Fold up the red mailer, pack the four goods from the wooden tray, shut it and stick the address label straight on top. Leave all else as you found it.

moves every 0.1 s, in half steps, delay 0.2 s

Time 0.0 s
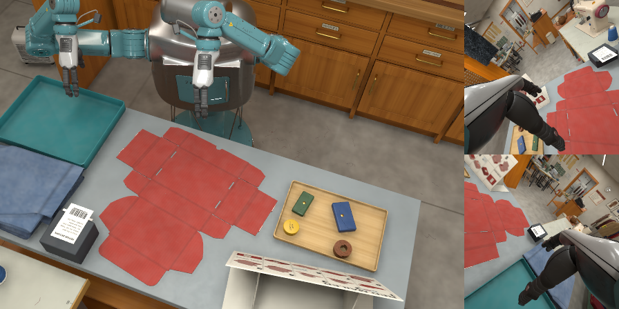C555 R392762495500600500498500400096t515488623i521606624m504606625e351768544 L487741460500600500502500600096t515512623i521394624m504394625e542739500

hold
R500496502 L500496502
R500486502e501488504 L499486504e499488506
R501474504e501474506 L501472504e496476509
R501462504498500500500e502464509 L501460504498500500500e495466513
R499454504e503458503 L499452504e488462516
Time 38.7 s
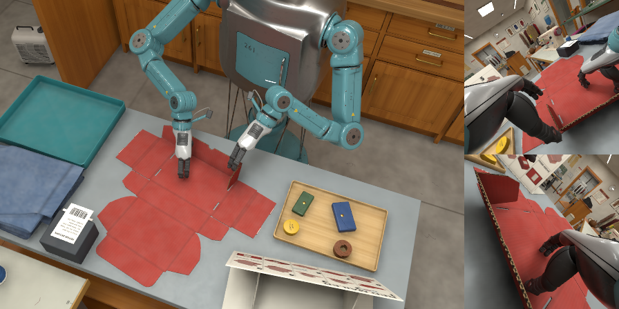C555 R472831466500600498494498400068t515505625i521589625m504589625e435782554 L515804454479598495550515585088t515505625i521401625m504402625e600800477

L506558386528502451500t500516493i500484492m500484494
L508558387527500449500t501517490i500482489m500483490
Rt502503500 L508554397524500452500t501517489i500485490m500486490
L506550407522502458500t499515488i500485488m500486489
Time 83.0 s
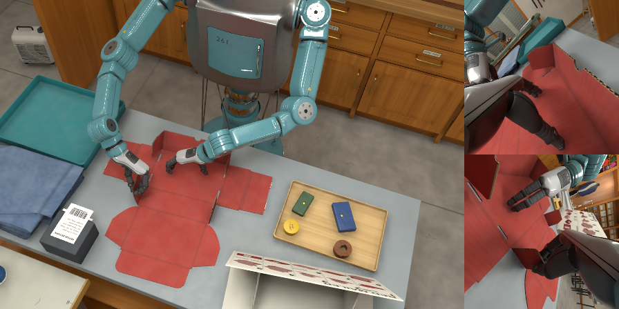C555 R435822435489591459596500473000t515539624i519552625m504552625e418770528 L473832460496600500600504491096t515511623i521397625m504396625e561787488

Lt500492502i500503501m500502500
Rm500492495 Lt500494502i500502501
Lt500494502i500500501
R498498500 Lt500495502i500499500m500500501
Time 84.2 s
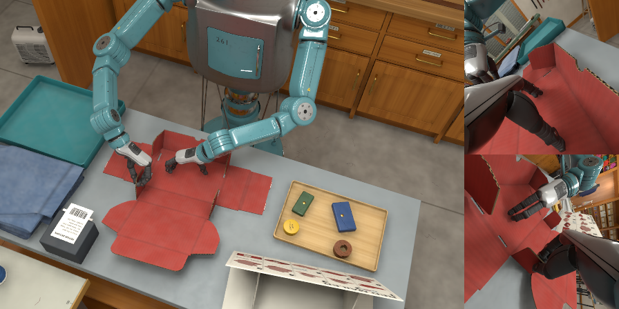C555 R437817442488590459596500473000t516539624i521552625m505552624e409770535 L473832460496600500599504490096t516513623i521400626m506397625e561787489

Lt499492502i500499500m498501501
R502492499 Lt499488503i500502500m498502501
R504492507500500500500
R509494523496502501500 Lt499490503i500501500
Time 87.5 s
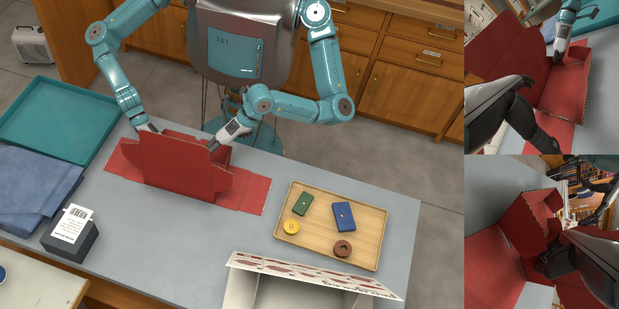C555 R445824461484581444596499471000t514540623i521553626m505551625e398777557 L511802462503600509575492565096t515536606i521370607m504370608e595781487

L609518493510438482500
L600550487514454477500
L585582481518472469500
L572602476520486466500
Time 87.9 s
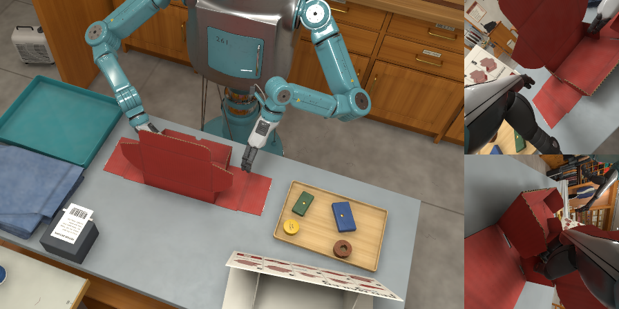C555 R445824461484581444596499471000t514540623i521553626m505551625e398777557 L537806461510598519533479592096t515536606i521370607m504370608e606780492

L553588478519496472500
L526548488
L505514497501500496500
L500502500
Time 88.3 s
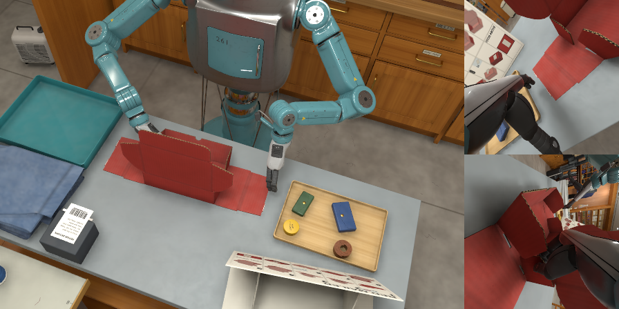C555 R445824461484581444596499471000t514540623i521553626m505551625e398777557 L549822457526591531522463590096t515536606i521370607m504370608e607782494

hold
Lm500504506
Lm500506506
Lm499510506
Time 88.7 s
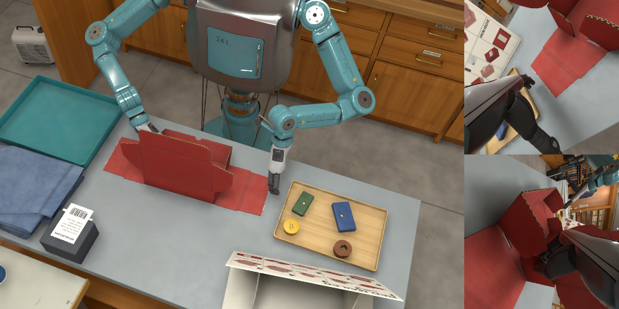C555 R445824461484581444596499471000t514540623i521553626m505551625e398777557 L549822457527591531522463590096t515536606i521370607m504370608e607782494

Lm499510505
Lm498513505
Lm500514504
Lm501514503
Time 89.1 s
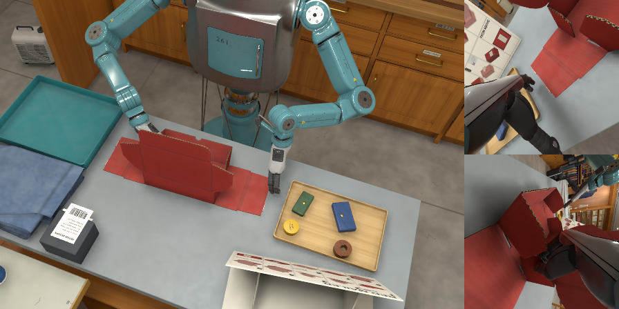C555 R445824461484581444596499471000t514540623i521553626m505551625e398777557 L549822457527591531522463590096t515536606i521370607m503381616e607782494

Lm502514502
Lm501514501
Lm501514500
Lm500514499
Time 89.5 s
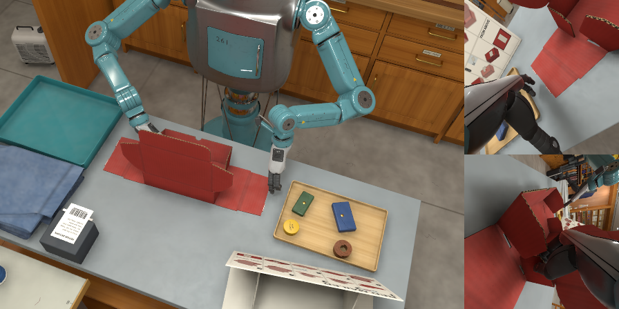C555 R445824461484581444596499471000t514540623i521553626m505551625e398777557 L549822457527591531522463590096t515536606i521370607m504398620e607782494

Lm500514499
Lm500513498
L498508500m500513497
L496524499m500513496
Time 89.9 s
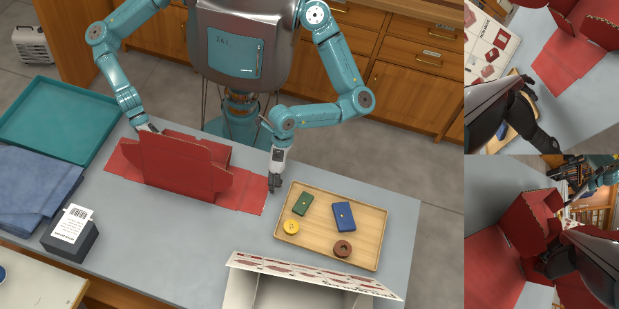C555 R445824461484581444596499471000t514540623i521553626m505551625e398777557 L549822457526591531522463590096t515536606i521370607m504416619e607782494

L494536501m500512496
L495540503m500512495
L491532504503500505500m500511494
L485516503505500514500m501511494
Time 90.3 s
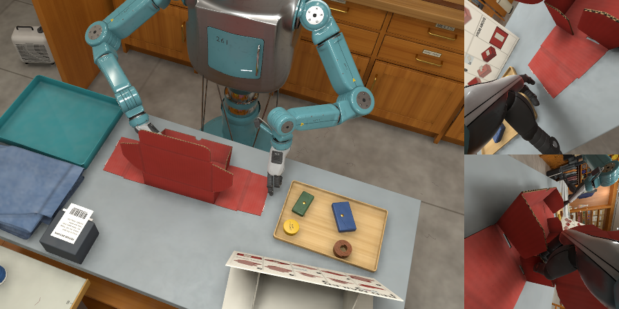C555 R445824461484581444596499471000t514540623i521553626m505551625e398777557 L548827457527591531522463590096t515536606i521370607m504431614e606784495

L488516505511500533500m501510493
L501520502520502562500m500509493
L514522503526502582500m500509492e583486565
L514524501528502591500m500508492
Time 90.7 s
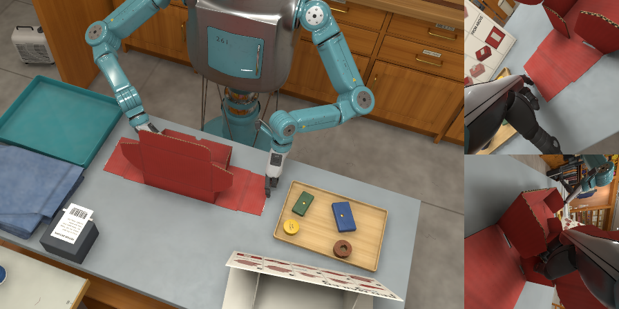C555 R445824461484581444596499471000t514540623i521553626m505551625e399777556 L546830458509594533528465590096t515536606i516369605m505445606e614784501

L515522497522500573500m500507492
L517518496507498532500m500507491
L514512501494498490500m500506491
L507506504485498459500m500506491
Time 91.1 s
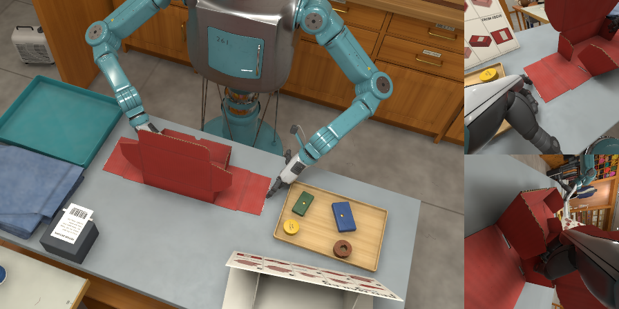C555 R445824461484581444596499471000t514540623i521553626m505551625e398777557 L548832458460581543544475586096t515536606i519367604m505455596e626783513

L499506504476498439500m500505491
L491508504469500423500m500504491
L488510505467498416500m500503491
L486512505466496412500m500503491
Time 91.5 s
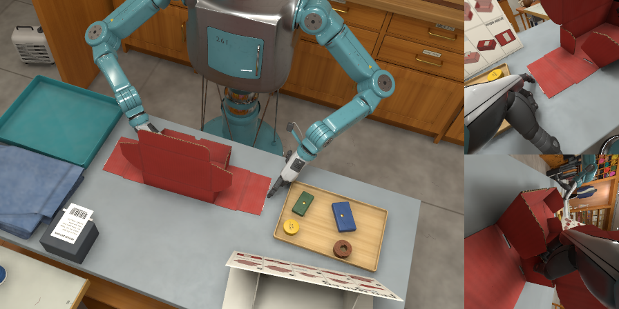C555 R445824461484581444596499471000t514540623i521553626m505551625e398777557 L550834458487595528536478591096t515536606i524367605m505462585e622783508

L486510505474496436500m500502491
L485508505497498487500m501501491
L489506504515500532500
L493506503523502559500m500498495
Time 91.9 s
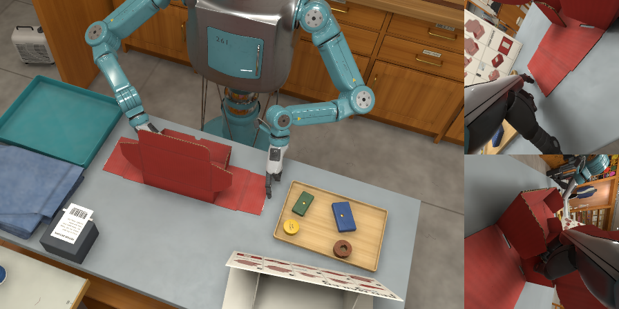C555 R445824461484581444596499471000t514540623i521553626m505551625e398777557 L548834458532595505525487596096t515536606i520367604m505465574e609790503

L498508501526502572500m500498497
L500510502531504579500m500497497
L501510502532504582500m500497497
L500512502530502581500m500497497e532490540
